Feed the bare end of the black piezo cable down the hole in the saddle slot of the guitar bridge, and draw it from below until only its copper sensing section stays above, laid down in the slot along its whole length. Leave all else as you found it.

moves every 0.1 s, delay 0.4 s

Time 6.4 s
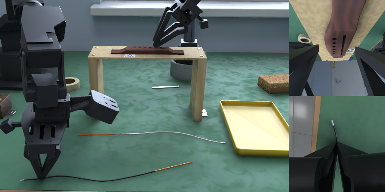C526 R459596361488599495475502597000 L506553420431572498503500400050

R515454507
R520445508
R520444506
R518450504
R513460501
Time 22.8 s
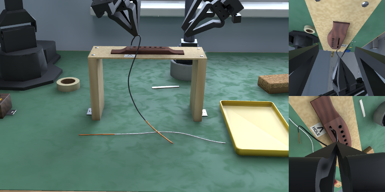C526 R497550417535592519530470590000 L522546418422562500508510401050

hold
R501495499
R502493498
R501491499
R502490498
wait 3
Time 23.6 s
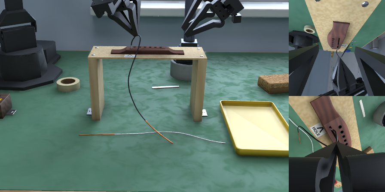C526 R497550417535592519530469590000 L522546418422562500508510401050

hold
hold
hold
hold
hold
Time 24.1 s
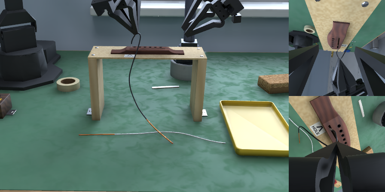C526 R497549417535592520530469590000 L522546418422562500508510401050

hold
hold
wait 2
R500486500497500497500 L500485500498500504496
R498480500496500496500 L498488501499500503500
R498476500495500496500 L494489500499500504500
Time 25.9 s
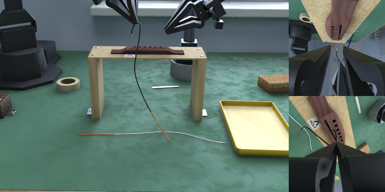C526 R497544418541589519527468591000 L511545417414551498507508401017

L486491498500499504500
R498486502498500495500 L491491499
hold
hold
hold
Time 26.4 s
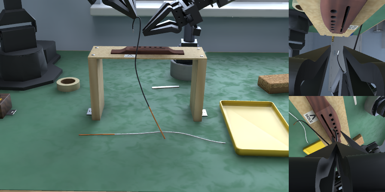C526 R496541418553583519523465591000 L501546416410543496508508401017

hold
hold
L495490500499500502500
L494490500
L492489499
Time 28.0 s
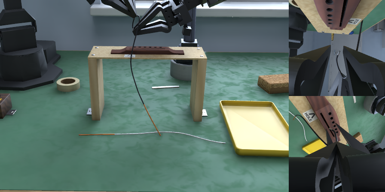C526 R496541418554582519522464591000 L496546415410542496508509401017

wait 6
L497490499499500502500
L496489499499500502483
hold
hold
hold
hold
hold
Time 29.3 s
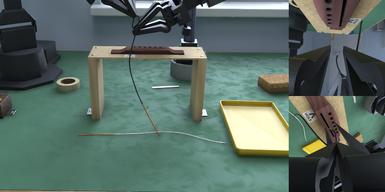C526 R496541418554582519522464591000 L496546415410543496508508401017

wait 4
R499487502497500496500
R499487502497500494500
R499487503497500492500
R498487502497501490500
R497486502497501489500
R497486502497501488500
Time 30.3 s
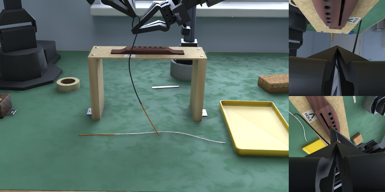C526 R496541418554582519522464591000 L496545415410543496508508401000

R497486502498501488500
R497485502498501488500
R497485502498501488500
R496486502497501488500
R496486502497501489500 L498490500
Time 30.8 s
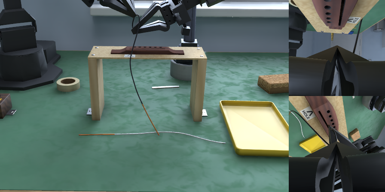C526 R496541418561577519519463591000 L496545415410543496508508401000

R497486501497501491500
R498486501498501493500
hold
hold
R498486502
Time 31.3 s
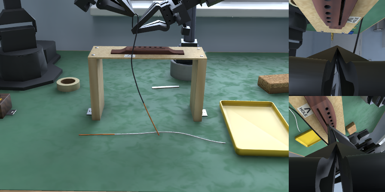C526 R495541418570569519514460591000 L496545415410542496508508401000

R498485503
R498485504
R498484505496500496500
hold
hold
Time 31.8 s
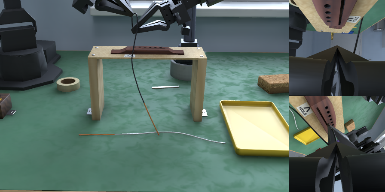C526 R495541418572566520513459590000 L496545415409542496508508401000

R499485503
hold
R499485502497501497500
R499485503
R498485504
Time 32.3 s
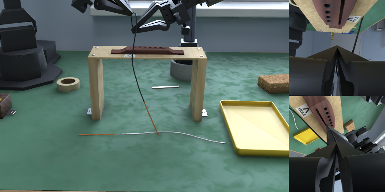C526 R494540419572566520512460591000 L495545415409542496508508401000

hold
R498485505
R498485504
hold
hold
hold
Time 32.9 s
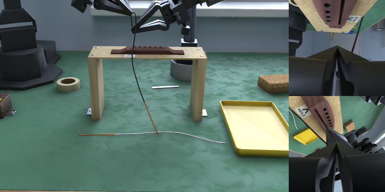C526 R494540419572566519513460591000 L495545415409542496508508401000

L498491500499500501516
hold
hold
L498490501
hold
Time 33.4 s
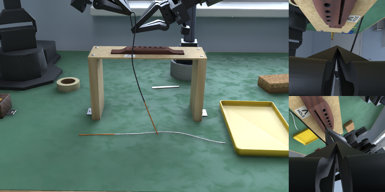C526 R494540420572566519513460591000 L495545415409542496508508401000

hold
hold
hold
L501484501499501503500
L504479502499500504500
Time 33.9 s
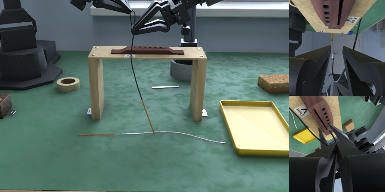C526 R494540420573566519513460591000 L496545415410543496508508401016

R501491500498500498500 L508477502
R502493499498500499500 L514477502499500504500
R503496498498500500500 L522473501
R503498497498500502500 L528471500498499504506
R504500497498500505500 L533473499499499501500
R505503497499500508500 L535476500500499498512
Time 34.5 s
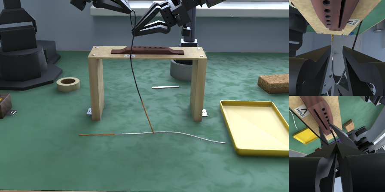C526 R494540420573566519513460591000 L496546415410544497508508401016

R505504496499500510500 L536478500500500495500
R505504496499500511500 L534478500500500494500
R505505496498499512500 L530479500499500495500
R505505497498499512500 L524479500498500497500
R505506497498499512500 L517480500
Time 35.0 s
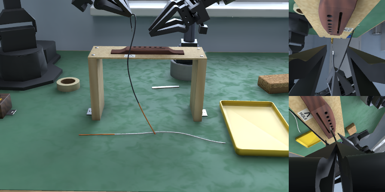C526 R494542419568571519516461591000 L506546415412547496509509401028

R505506497499499511500 L511480500498501502503
R504504498499499509500
R504502498499499507500
hold
L503479500
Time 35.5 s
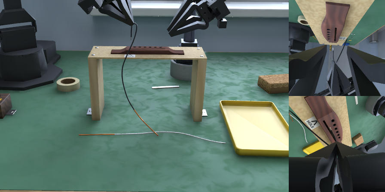C526 R495546418555582518522465591000 L514546415417555497509509401028

hold
hold
hold
hold
hold
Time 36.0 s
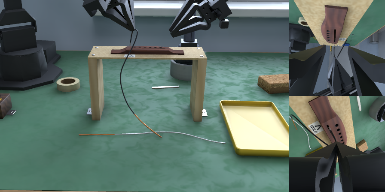C526 R495548418547586519524467591000 L515546415417556498509509401031

hold
hold
hold
hold
hold
hold
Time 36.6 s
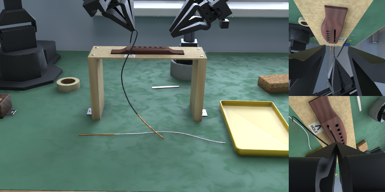C526 R495548418547586519524467591000 L515546415417556498509509401031

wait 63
R502496500
R503497500
R504498500500500500500
R505499500
hold
hold
hold
hold
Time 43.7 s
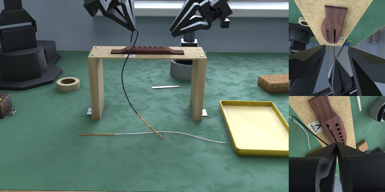C526 R496548418547586519525467591000 L515546415417556498509509401031

hold
hold
hold
hold
hold
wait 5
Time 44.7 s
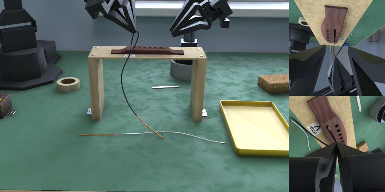C526 R496549418546586520525466591000 L515546415417556498509509401031

R504494498
R504494497498500498500
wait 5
R504495498
R504496498
hold
R503496498
R503496498499500499500
hold
hold
hold
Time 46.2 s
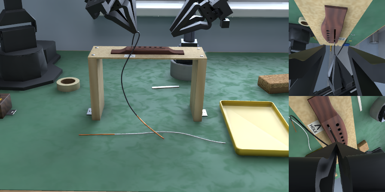C526 R496549418547586519525467591000 L515546415417555498509509401031

hold
hold
hold
hold
hold
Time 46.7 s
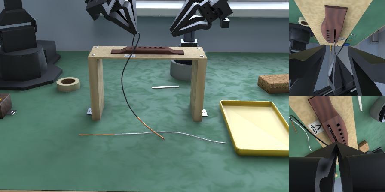C526 R497550417546587519525467591000 L515546415417555498509509401031

R502494499
hold
R502494500
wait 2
R502494499500501499500
hold
R502494499500502499500
R502494498500503499500
hold
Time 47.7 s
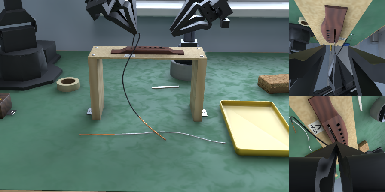C526 R497549417546587519525467591000 L515546415417555498509509401031

hold
hold
hold
hold
hold
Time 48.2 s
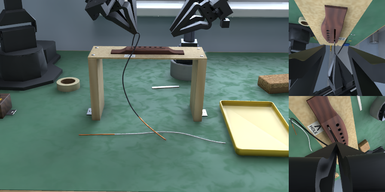C526 R497549418546587519528465590000 L515546415417555498509509401031

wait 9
R502495498
R502496498500501499500
hold
hold
hold
hold
hold
hold
hold
hold
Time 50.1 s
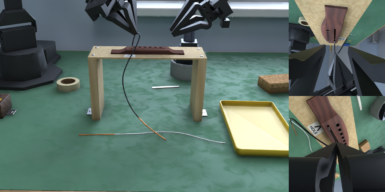C526 R497550417546587519528465589000 L515545415417555498509509401031

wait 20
R501495499
R500495499500500499500
hold
R499495499
R498495498501501499500
hold
hold
R500495499500500499500
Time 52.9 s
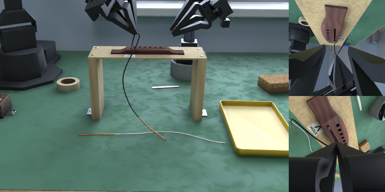C526 R496550418546587520528465589000 L515545415417555498509509401031

hold
hold
hold
hold
hold
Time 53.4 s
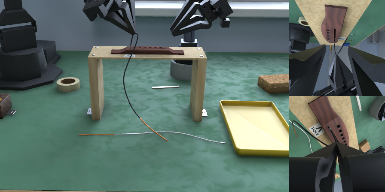C526 R496550417546586520529464589000 L515545415417555498509509401031

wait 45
R502493498499500499500
R503491498498500498500
hold
hold
R502493499
R502493499499500499500
hold
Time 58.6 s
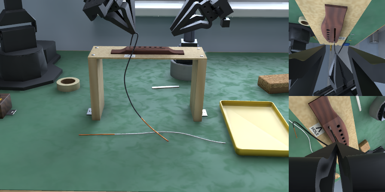C526 R496549417546586520529464589000 L515545415417555498509509401031

hold
R502494500
hold
hold
hold
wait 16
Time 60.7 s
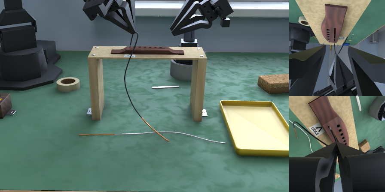C526 R496549417546587520529464589000 L515545415417555498509509401031

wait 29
R502495500498498498500
R502495501497495497500
R503495501495492497500
R503495502495492497500
hold
hold
hold
hold
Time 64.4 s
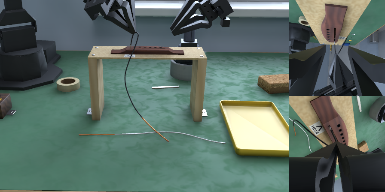C526 R496549417546587520524466591000 L515545415417555498509509401031

R501496500
R501496500499500499500
R501497499500500499500
R501498499
R501499499
R501500499500500500500
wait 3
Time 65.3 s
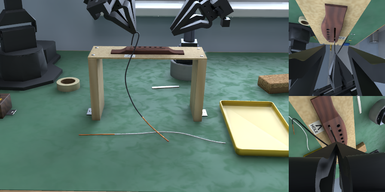C526 R496549418546587521521467592000 L515545415417555498509509401031

hold
hold
hold
hold
hold
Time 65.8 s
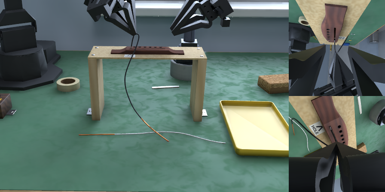C526 R496550417545587521521467592000 L515545415417555498509509401031

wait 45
R500496500
R499496500500500500500
R498497501
hold
R499496500
hold
hold
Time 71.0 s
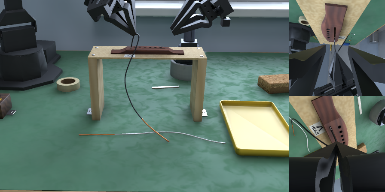C526 R496550418545587521521467592000 L515545415417555498509509401031

hold
R499497499
R499499499501500500500
R500500499
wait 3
R501497499
hold
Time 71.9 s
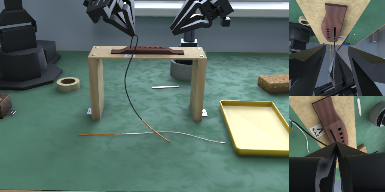C526 R496551418544587522521466592000 L515545415417555498509509401031

hold
hold
R500497499500500499500
R499499499501500500500
R499500499
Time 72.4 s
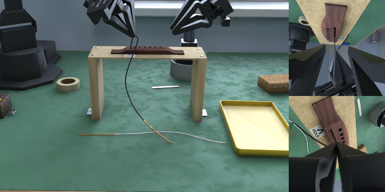C526 R496551418544587523521466592000 L515545415417555498509509401031

R499501499502500500500
hold
hold
hold
hold
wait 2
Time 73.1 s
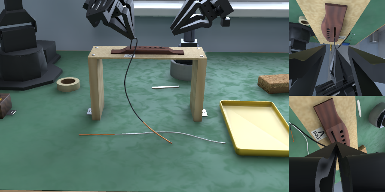C526 R495552418543587524521464591000 L515545415417555498509509401031

hold
hold
hold
hold
hold
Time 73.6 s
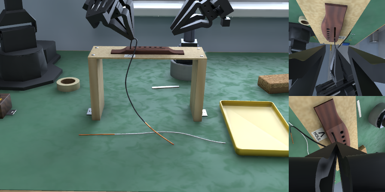C526 R495553417543587524521464591000 L515545415417555498509509401031

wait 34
R501498499500500500500
R501500500
R501501500501500500500
R501502500501500500500
hold
R501500500501500500500
hold
hold
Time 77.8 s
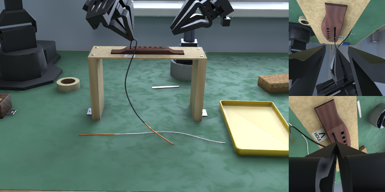C526 R495553417542587525521464591000 L515545415417555498509509401031

hold
hold
hold
hold
hold
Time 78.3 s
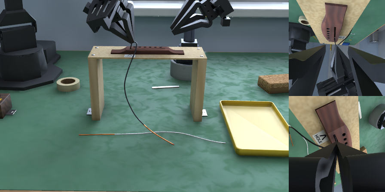C526 R495554417542587526522463590000 L515545415416555498509509401031

R501498500
R500501500501500500500
R500502500502500501500
R500503500
R499503500502500501500
R499502500
R499501500501500500500
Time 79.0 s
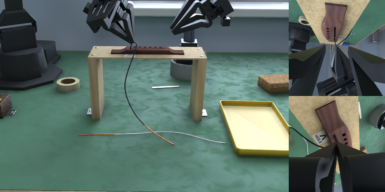C526 R495555417541587526522463590000 L515545415416555498509509401031

R499499500501500500500
R499499500
hold
hold
hold
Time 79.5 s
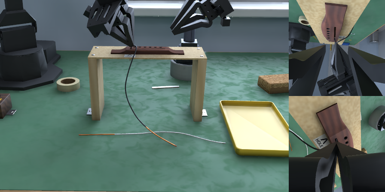C526 R495556418540587528522461589000 L515545415416555498509509401031

hold
R501493500499500498500
hold
hold
hold
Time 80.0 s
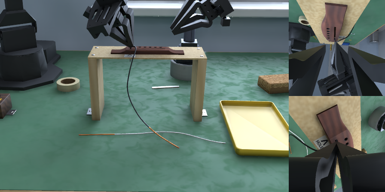C526 R495557418540587529522460589000 L515545415416555498509509401031

R501493500498500498517
hold
hold
hold
hold
